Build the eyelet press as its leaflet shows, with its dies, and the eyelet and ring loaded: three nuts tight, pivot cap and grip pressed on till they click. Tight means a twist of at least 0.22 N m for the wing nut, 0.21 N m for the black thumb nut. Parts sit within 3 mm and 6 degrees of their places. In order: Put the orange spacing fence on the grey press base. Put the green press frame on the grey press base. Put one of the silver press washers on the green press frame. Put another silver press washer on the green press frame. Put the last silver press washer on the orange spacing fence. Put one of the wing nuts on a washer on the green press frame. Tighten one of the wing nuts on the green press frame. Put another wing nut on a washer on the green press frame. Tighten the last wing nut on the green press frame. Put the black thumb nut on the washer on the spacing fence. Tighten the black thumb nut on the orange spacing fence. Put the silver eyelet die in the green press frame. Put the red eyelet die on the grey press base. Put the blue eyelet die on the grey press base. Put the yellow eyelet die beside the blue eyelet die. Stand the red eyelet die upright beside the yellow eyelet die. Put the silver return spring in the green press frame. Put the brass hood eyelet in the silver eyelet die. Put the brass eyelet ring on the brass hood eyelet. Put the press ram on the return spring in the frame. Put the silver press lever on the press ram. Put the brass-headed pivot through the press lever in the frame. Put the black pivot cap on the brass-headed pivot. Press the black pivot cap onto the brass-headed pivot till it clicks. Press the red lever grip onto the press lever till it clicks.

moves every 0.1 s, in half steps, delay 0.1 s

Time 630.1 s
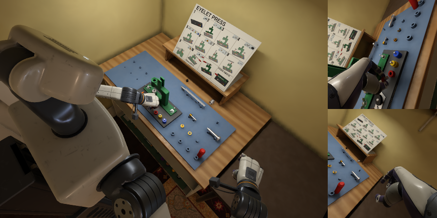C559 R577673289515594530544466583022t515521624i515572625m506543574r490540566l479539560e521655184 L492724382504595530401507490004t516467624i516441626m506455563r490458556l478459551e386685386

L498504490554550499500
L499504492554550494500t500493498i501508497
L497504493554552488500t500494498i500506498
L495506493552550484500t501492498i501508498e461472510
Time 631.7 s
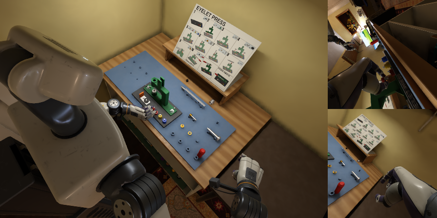C559 R577673289515594530544466583022t515521624i515572625m506543574r490540566l479539560e521655184 L493725380581518556443500582004t516468624i516442625m507455564r490458557l478459552e368692343

L509506496516528471500t501493498m500500501
L512508493t501492498i501507498
L509508492503504497500t501493498i501506498m500500499r499499499
L505504496t500494499i500505499m500500499r499500500
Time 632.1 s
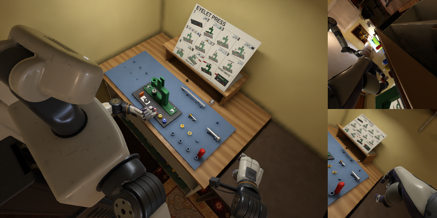C559 R577673289515594530544466583022t515521624i515572625m506543574r490540566l479539560e521655184 L495726379590500544456500590004t517467624i516441625m507455565r490458557l478459552e376696339

Lm499500500
Lm500500501
Li501506498
L500500500499500503500
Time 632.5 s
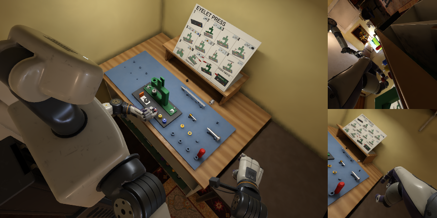C559 R577673289515594530544466583022t515521624i515572625m506543574r490540566l479539560e521655184 L495726378590500544456500590004t517467624i516441626m506455564r490458557l478459552e376697339

L503504501498500505500
L503506501498500510500
L502506504496500510500
L501506502495500509500
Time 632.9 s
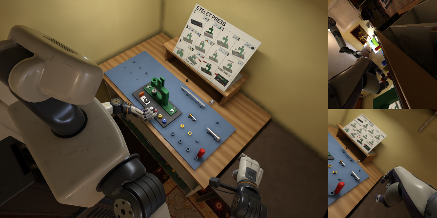C559 R577673289515594530544466583022t515521624i515572625m506543574r490540566l479539560e521655184 L496727379590505544456499590004t517467625i516441625m507455565r489458557l478459552e376696340

hold
L502504499501500502500
L500506500
L500510500
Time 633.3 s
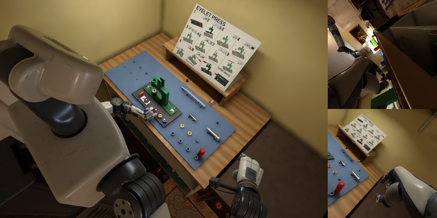C559 R577673289515594530544466583022t515521624i515572625m506543574r490540566l479539560e521655184 L496728379590508544456499590004t517467625i516441625m507455565r489458557l478459552e375696343

L500512500
L500510500
hold
hold
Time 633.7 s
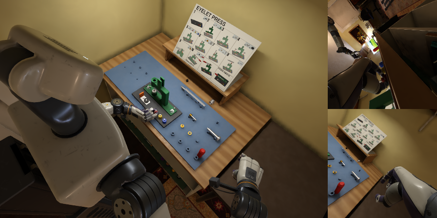C559 R577673289515594530544466583022t515521624i515572625m506543574r490540566l479539560e521655184 L496730379590508544456499590004t516467625i516441625m507455565r489458557l478459552e376696342

hold
hold
L498498505498498501500
L495496513498494501500
L492492523499490503500
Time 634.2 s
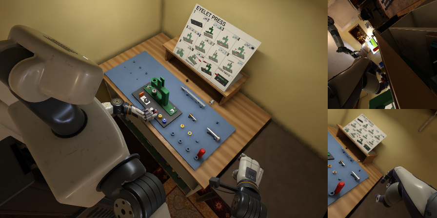C559 R577673289515594530544466583022t515521624i515572625m506543574r490540566l479539560e521655184 L496730379589508544456499590004t516467624i516440625m507455565r489458557l478459552e376696342

L486490534497486503500i502509497e484492509
L481488547495482504500i502512496e477488518
L475484558495478504500t499495498m500500499r500499499e473484523
L469482570493474505500t500495498i503521495l500499499e469480524
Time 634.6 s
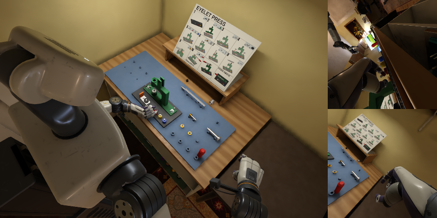C559 R577673289515594531544466583022t515521624i515572625m506543574r490540566l479539560e521655184 L494727385585511552448501585004t517462623i514430627m507455565r489458557l478459552e373695343

L461484577492470508500t500494497i504523494m500500498e464476528
L454486587493466509500t500495498i504525494r500500499e460470534
L461474577492466506500e462468538
L459468576487464505500t499505503i499496503m500501508r500502507l501502506e461464541
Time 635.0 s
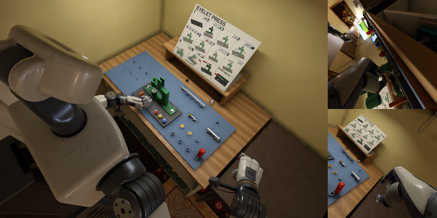C559 R576673290516594530544466583022t515521624i515572625m506543574r490540566l479539560e521655184 L486723400572518567431502573000t516459622i517448623m507455563r490457556l478458551e367691349

L452468577484460504500t499503502i499498502m499501512r500503510l501503509e463462540
L446466584483456505500t499501502i500500502
L441468586480450504500t500497501i501504500
L507504491502506499500t500496500
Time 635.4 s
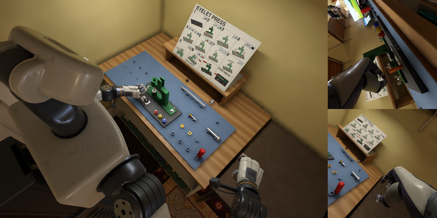C559 R577673289515594530544466583022t515521624i515572625m506543574r490540566l479539560e521655184 L476717416550528582414507551000t515462624i516446626m506457574r490460566l479461560e359683358

Lt500497500i500503499
Lt501493497i501508497m500500499r500499499l500500499
Lt501488496i502514495m501500497r500500497l501500497
Lt502485494i503516494
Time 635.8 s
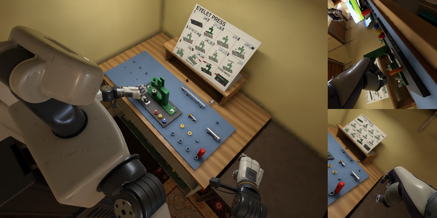C559 R577673289515594530544466583022t515521624i515572625m506543574r490540566l479539560e521655184 L478718413556526579418506556000t515460625i517448626m506456575r490460566l479461560e359683357

Lt501488496i502513495m500500497r500500497l501499497
L499500503500498500500t500497499i500503499m500500497r500500497l501499497
L495496509497496499500t500498499i499499500m500500497l500500498
L488488518495490498500t500498499m500500499r500499499l500499500
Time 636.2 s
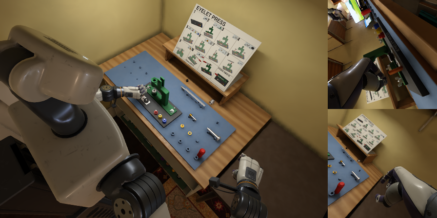C559 R577673289515594530544466583022t515521624i515572625m506543574r490540566l479539560e521655184 L478718413555526579417506556000t514461625i517451625m506456570r490460562l479460556e360683357

L478482531491486495500t500496499m500500501r500499502l500500502
L470476543487480495500m500500502
L465472550482476494500m500500502r500500502
L458466555480472493500t500497499m500500502l500500501
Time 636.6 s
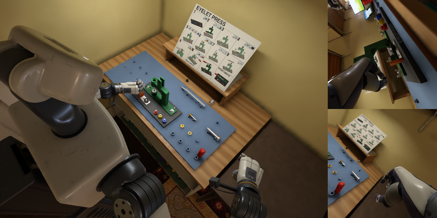C559 R577673289515594530544466583022t515521624i515572625m506543574r490540566l479539560e521655184 L474715419549529582413511548000t514462625i517450625m506456570r490459563l479460557e358682357

L453466557478468494500t501497499i500499500r500500501e480476509
L448464557473466494500m500500501r500500501l500500501e479476507
L447464553469468494500m500500501e478472509
L444462548466468493500e475468513
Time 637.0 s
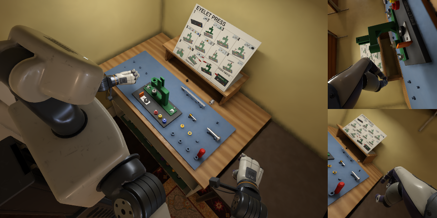C559 R577673289515594530544466583022t515521624i515572625m506543574r490540566l479539560e521655184 L463708431531543585405522524000t514462625i517450625m506456572r490459564l479460558e354677360

L447462538463468494500e476466515
L452464525459470496500e478466514
L459462511457474496500e479462518
L465462500455480497500e480460519
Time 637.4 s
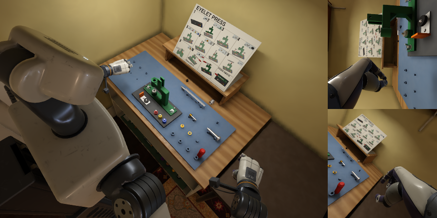C559 R577673289515594530544466583022t515521624i515572625m506543574r490540566l479539560e521655184 L452702437517563576404529497000t515462625i517450625m506456573r490459564l479460558e349670363

L473458492454482498500e482458525
L484450487455486497500e488460529
L495434489458488494500e493460535
L504416494460490489500e498460540
